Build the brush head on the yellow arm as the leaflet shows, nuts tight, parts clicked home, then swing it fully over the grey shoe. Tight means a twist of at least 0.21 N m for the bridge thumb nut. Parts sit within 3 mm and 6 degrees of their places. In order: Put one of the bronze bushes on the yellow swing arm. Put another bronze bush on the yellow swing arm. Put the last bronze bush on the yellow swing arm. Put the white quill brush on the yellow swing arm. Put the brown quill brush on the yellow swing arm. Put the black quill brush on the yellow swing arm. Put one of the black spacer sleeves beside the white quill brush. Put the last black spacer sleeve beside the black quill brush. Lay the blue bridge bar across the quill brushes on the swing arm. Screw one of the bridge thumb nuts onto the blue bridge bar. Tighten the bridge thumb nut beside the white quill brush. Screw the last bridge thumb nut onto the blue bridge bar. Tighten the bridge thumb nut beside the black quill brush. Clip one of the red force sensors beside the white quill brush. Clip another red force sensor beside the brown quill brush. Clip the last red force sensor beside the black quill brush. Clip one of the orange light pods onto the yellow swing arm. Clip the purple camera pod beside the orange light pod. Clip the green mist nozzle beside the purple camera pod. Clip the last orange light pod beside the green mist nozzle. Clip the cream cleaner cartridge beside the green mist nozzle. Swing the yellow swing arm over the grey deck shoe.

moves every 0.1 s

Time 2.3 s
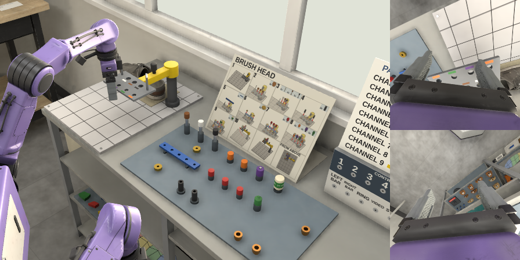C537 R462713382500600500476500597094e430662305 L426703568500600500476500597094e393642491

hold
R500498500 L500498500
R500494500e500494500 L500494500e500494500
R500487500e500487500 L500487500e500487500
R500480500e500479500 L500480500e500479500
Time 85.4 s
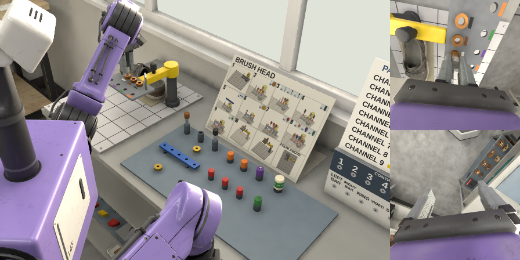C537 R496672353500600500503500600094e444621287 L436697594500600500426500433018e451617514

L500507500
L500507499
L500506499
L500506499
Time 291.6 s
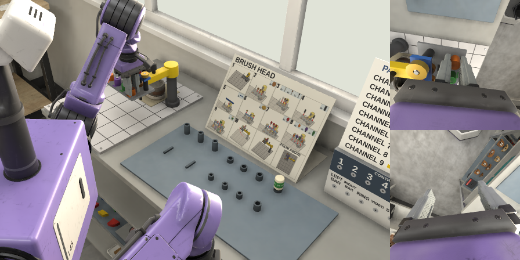C537 R496672353500600500503500600094e444620287 L444703566500600500426500433021e455603495

hold
hold
L499499500
L499497500
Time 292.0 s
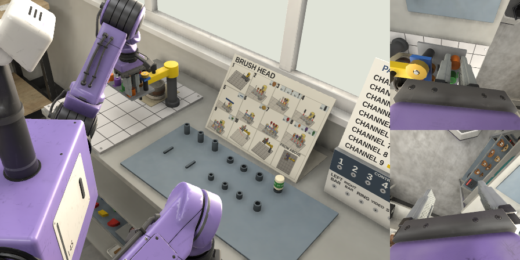C537 R496672353500600500503500600094e444620287 L444703566500600500426500433021e455603495

hold
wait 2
L499498500
L499500500499500500513
hold
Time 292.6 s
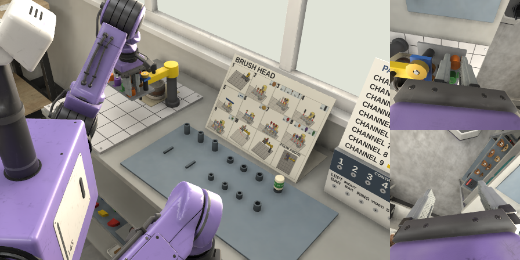C537 R496672353500600500503500600094e444620287 L444703566500600500426500433033e455603495

hold
hold
L501499500
L501491500
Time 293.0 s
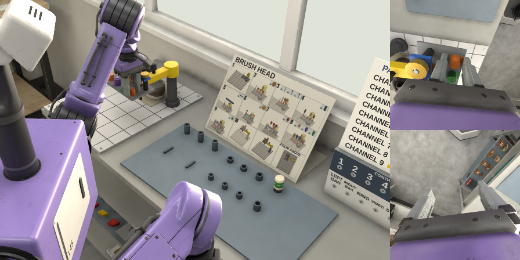C537 R496672353500600500503500600094e444620287 L443703566500600499426500433034e454603496

L500480500
L500465499
L500456499
L504455497
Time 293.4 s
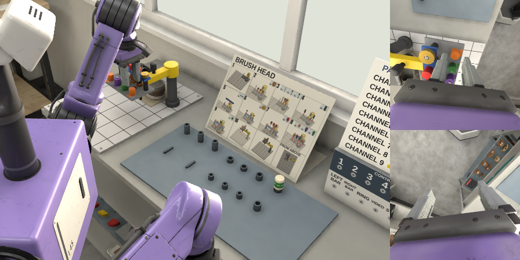C537 R496672353500600500503500600094e444620287 L444690566500600500426500433034e453601491

L511461493500500500516
L525473486
L539486479
L549500473e520502472
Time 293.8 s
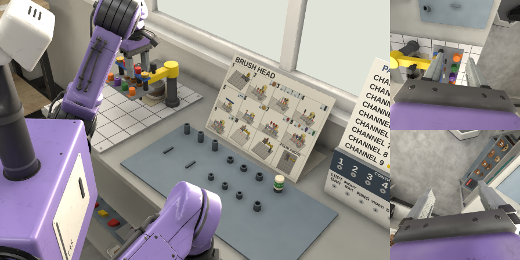C537 R496672353500600500503500600094e444620287 L451682562500600500426500433050e454598483

L553511470
L554519470
L553523470
L552524471
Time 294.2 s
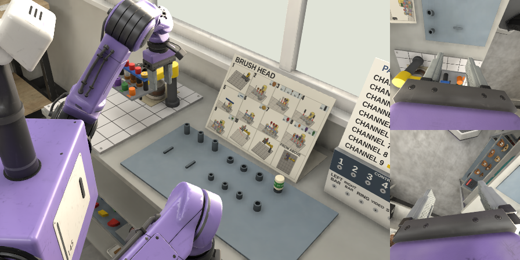C537 R496672353500600500503500600094e445620287 L472688550500600500426500433050e462600474

L552525470
L553524470e520513482
L553524470e520515483
L553524471e519516484
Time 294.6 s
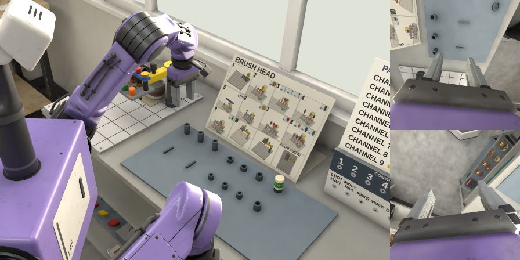C537 R496672353500600500503500600094e445620287 L488695541500600500426500433050e469605468

L553524471e518516486
L553524471
L553524471500499499500
L553524470
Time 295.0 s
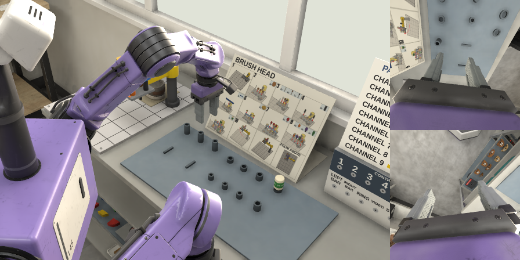C537 R496672353500600500503500600094e444620287 L509705529499600500426500433050e475611463

L553524470
L553524470e518524492
L553524471e519526493
L553524471e519528494
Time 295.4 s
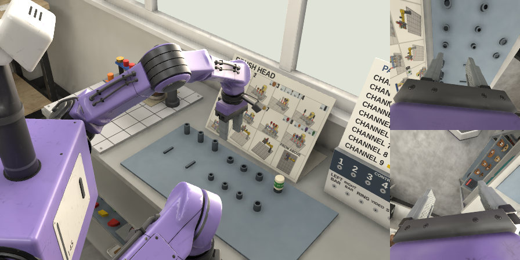C537 R496672353500600500503500600094e444620287 L526713520499600500426500432050e482619460

L553524471
L552523471
L551523472
L547520475
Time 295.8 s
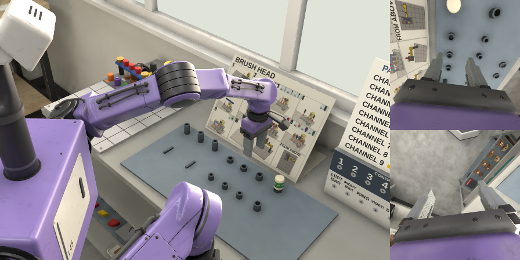C537 R496672353500600500503500600094e444620287 L546722508499600500426499432050e488629459

L540518479
L531513484
L522509489
L513504494
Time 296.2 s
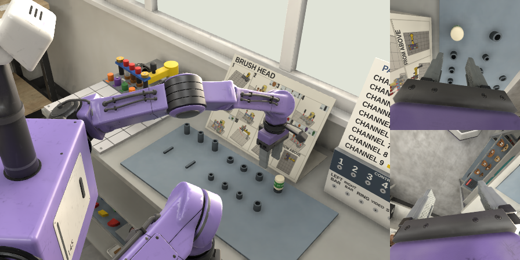C537 R496672353500600500503500600094e444620287 L557727503499600500426500432050e492638461

hold
hold
hold
L504506496
L509513491
